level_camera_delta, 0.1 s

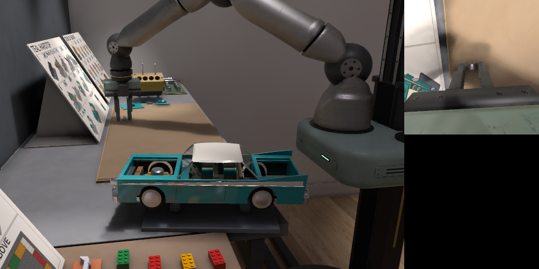R -253 300 1154, -1 100 4, 95 0 30, 25. Base. Camera 323, 0 30 95, 100 0 0

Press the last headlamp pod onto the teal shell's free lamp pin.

R500500500500500500478 B500500500
